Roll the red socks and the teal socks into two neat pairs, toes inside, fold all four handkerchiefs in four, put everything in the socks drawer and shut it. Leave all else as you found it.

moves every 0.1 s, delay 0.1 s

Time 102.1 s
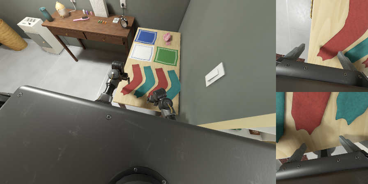C566 R535698311500600500597500477110e559641237 L464686359500600500597500477110e444637284 E513565

hold
E509494
E532480
E565460
E597440
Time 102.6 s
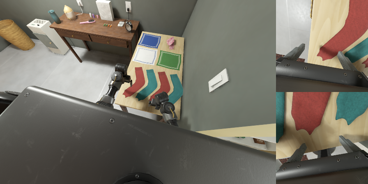C561 R544699305500600500594500466110e559642229 L479687361500600500594500465110e451638289 E520561

E622424
E635416
E633417
E618426
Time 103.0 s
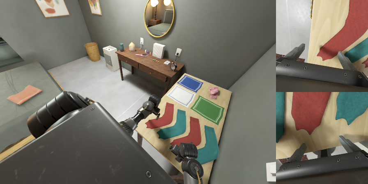C542 R575705266500600500562500421110e547649193 L549693348500600500562500421110e487645302 E552541

E590444
E554466
hold
hold
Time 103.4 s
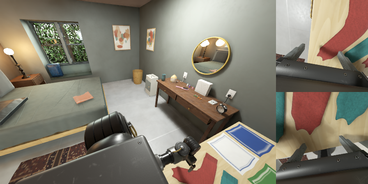C531 R582710239500600500535500406110e534653179 L583698326500600500534500406110e510649300 E569530

hold
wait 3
E499500
E490501
E473501
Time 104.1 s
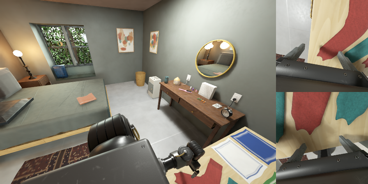C530 R582710239500600500535500406110e534653179 L583698326500600500534500406110e510649300 E569530

E451502
E427502
E404503
E382504
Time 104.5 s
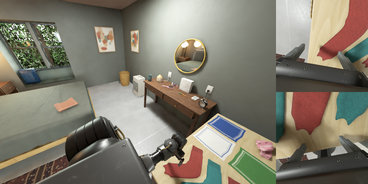C531 R576710261500600500559500419110e546653190 L553697345500600500559500419110e490649301 E554530

E363505
E347505
E334505
E326505
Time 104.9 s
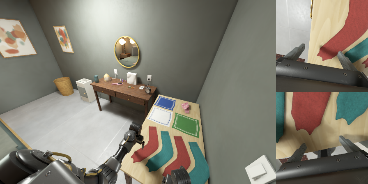C532 R540709301500600500595500470110e559653225 L472697354500600500595500470110e448648281 E517532

E320506
E319506
E322506
E329505
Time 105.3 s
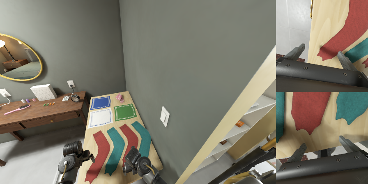C533 R476709309500600500588500547110e543652269 L390696298500600500588500547110e425648229 E472533

E340505
E355505
E372504
E392503
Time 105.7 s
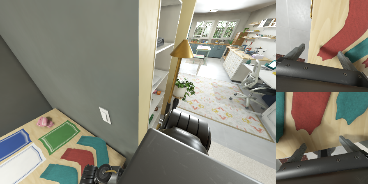C535 R431708277500600500540500592110e508652287 L370696215500600500540500591110e440647183 E433534

E414503
E438502
E464501
hold
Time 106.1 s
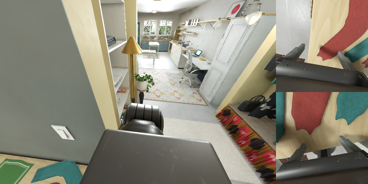C535 R419708253500600500510500600110e489651287 L380696176500600500510500600110e457647167 E415535

hold
hold
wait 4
E507500
E522499
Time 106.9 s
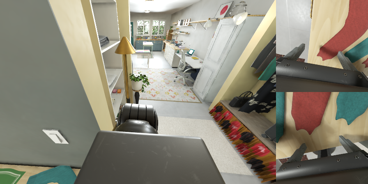C535 R418708252500600500508500600110e488651287 L381696174500600500508500600110e458647166 E414535

E543498
E566496
E589495
E609494
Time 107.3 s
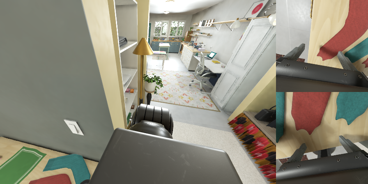C535 R425708267500600500528500596110e500652288 L373696198500600500528500596110e447647175 E426534

E628493
E644491
E658490
E670490
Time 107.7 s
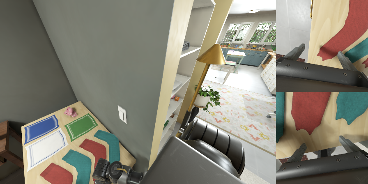C532 R465709304500600500581500559110e536653274 L381697281500600500581500559110e426648218 E463532

E677490
E681490
E683489
E680489
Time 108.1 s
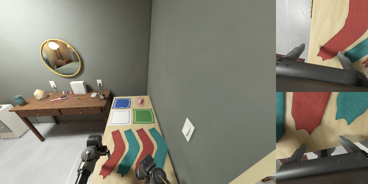C530 R530710306500600500599500484110e559654234 L455698349500600500599500484110e441649273 E509530

E674490
E666491
E655491
E639492
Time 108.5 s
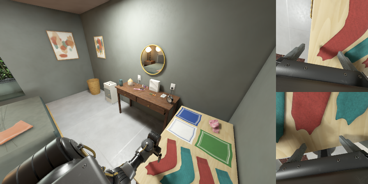C527 R575711264500600500562500421110e547655192 L549699347500600500562500421110e487650300 E551527

E622493
E602494
E581495
E558496
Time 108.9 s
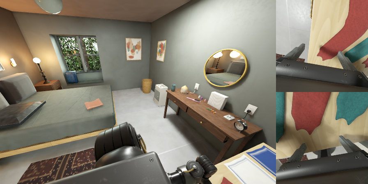C526 R583712228500600500522500402110e527655174 L595699314500600500522500402110e520651298 E577526

E534498
hold
hold
hold
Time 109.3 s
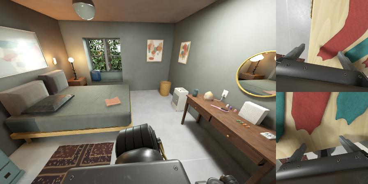C525 R582712215500600500507500400110e519655170 L608700297500600500506500400110e531651294 E586525

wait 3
E499500
E488504
E465510
E435519
E404528
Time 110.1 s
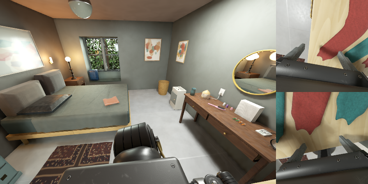C527 R583711222500600500515500401110e523655172 L602699306500600500514500401110e525651296 E581526

E377536
E357541
E345545
E342546
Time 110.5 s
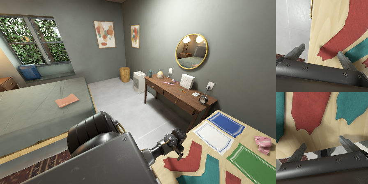C536 R574708266500600500563500422110e548651193 L547696348500600500563500422110e486647301 E551535

E349544
E364540
E387533
E416524
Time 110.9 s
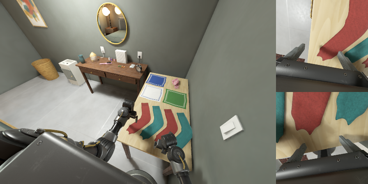C546 R536704306500600500597500477110e559647232 L464692354500600500597500476110e445643280 E513546

E449515
hold
hold
hold
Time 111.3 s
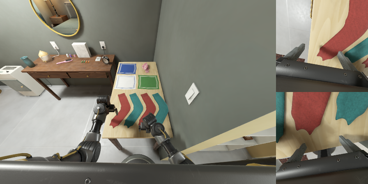C550 R517702313500600500600500499110e557646246 L437690344500600500600500499110e435642267 E500550

hold
hold
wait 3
Le504500500
hold
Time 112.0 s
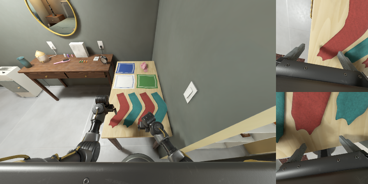C550 R517702313500600500600500500110e557646246 L436690344500600500600500500110e435642266 E500550

Le506499502
hold
Le507498505
R502496500 L500497497
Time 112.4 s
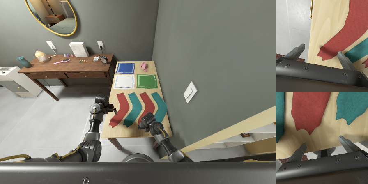C550 R517702313500600500600500500110e557646247 L436690344500600500600500500110e437641267 E500550

R511480501 L498486489
R517469501 L496483487e513502493
R513477500 L498490492
R505492500
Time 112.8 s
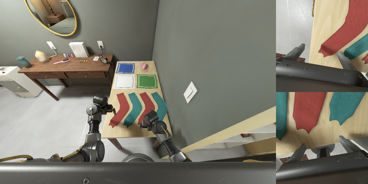C550 R522693313500600500600500500110e557646245 L435685340500600500600500500110e441642266 E500550

hold
hold
R502498502501501500500 L500499500501499500500
R508487510506504501500 L499490502506496499500
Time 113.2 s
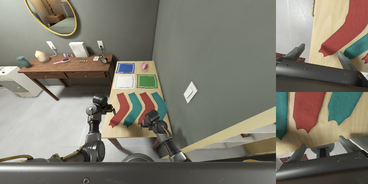C550 R522693313500600500600500500110e557646244 L435685340500600500600500500110e441642265 E500550

R515476520511507502500 L497482504511493498500
R518470526514509502500 L495477506514491498500
R519470528514509502500 L495477506514491498500
R519470528514509503500 L494477507514491497500
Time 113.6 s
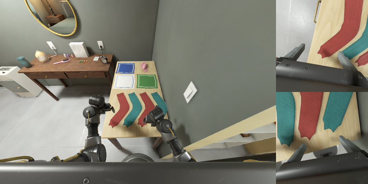C550 R528683322498599516599503490110e562646246 L433678342502599516599497510110e443643262 E500550

R519470527514510503500 L494478507514491497500
R519469527514510502500 L494477506514490498500
R519469527514509502500 L495476505514490498500
R519469527515509503500 L495476506514491498500
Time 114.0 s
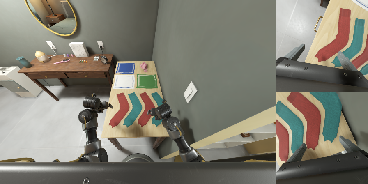C550 R537669335499593538596511476110e572645250 L431667345502592538596489524110e446644255 E500550

R518471525514509502500 L495478506514492497500
R512482515508505501500 L497486504509495498500
R500500500500500500500 L500500500500500500500
hold
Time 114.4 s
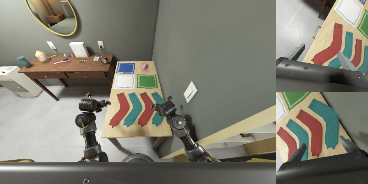C550 R540663340500588547595516471110e579644254 L430661347501587549594483529110e448644253 E500550

hold
hold
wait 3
Le494502497
hold
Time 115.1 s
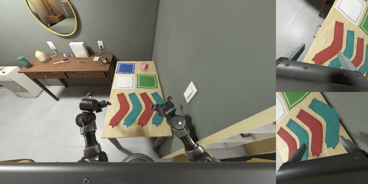C550 R540663340500588547595516471110e579644253 L430662347501588548595484528110e447645253 E500550

Le493501497
hold
hold
hold
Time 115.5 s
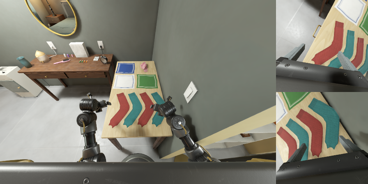C550 R540663340499588547595516471110e579644253 L430662346501588547595484528110e445645252 E500550

hold
B493500500
B479500500
B464500500
B452500500
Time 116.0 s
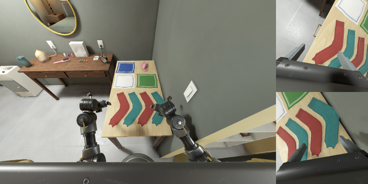C551 R540664338500589546595516471110e578644250 L430663345501588547595484528110e445645249 E500550

B446500500
B445500500
B450500500
B460500500
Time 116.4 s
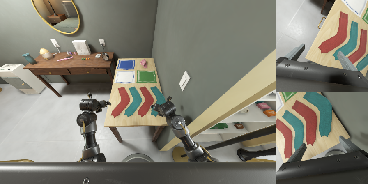C550 R540663340499588547595516471110e579644252 L430662347501588548595484528110e445645250 E500550

B474500500
B489500501
B498500506
B501500516
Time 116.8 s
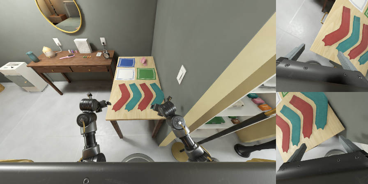C550 R540663340499588547595516471110e578644255 L430662347501588548595484528110e445645253 E500550

R500501502 L500501502 B501500528
L499499498 B500500539
R498499498 L498499497 B500500549
R498499499 B500500557
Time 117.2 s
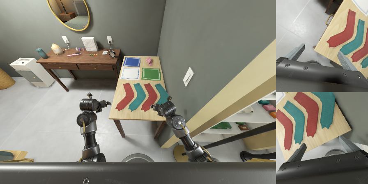C550 R540663339499588547594516471110e578644252 L429662346501588547595484528110e444645251 E500550

B500500564
L500501501 B500500570
L499500499 B500500575
B500500577
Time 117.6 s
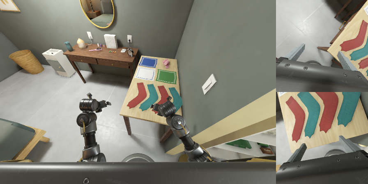C550 R539663340499588547595516471110e577644255 L429662346501588547595484528110e444645249 E500550

B500500578
R499500500 B500500576
B500500572
B500500568
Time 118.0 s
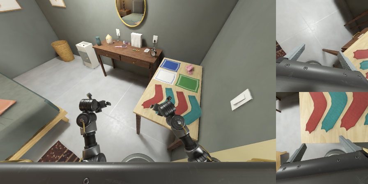C550 R539663340500588547595516471110e578644256 L429662346501588547595484528110e445645250 E500550

B500500564
L500499500 B500500556
R500500499 B500500546
R501500499 B500500536
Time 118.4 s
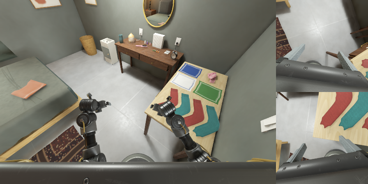C550 R539663340500588547595516471110e578644255 L429662346501588547595484528110e445645251 E500550

L502500500 B500500526
R502500500 B500500514
R502500500 L502500500 B501500506
B505500509
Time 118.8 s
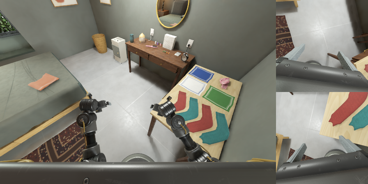C550 R540663340500588547595516471110e578644253 L430662346501588547595484528110e445645252 E500550

L500500501 B511500519
B518500532
R498501503 L498502502 B524501543
B528501552
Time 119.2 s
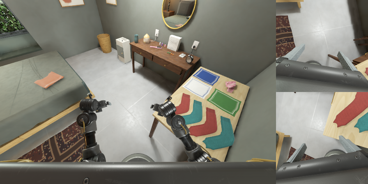C550 R540663340499588547594516471110e577644257 L429662347501588548595484528110e444645253 E500550

B533502559
L499499500 B537502567
R499500500 B540503572
L499501501 B541503575
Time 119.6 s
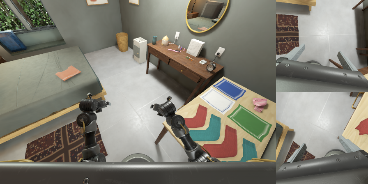C550 R539663340499588547595516471110e578644254 L429662346501588548595484528110e445645252 E500550

R498500501 B542503576
B543503577
B541503575
B539503571
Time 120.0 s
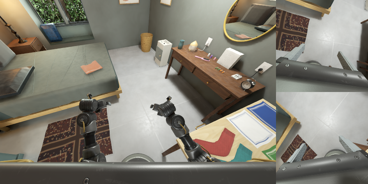C550 R539663340499588547595516471110e578644253 L429662346501588547595484528110e445645252 E500550

B537502565
B533502558
B529502553
R501499498 L500499499 B524501544
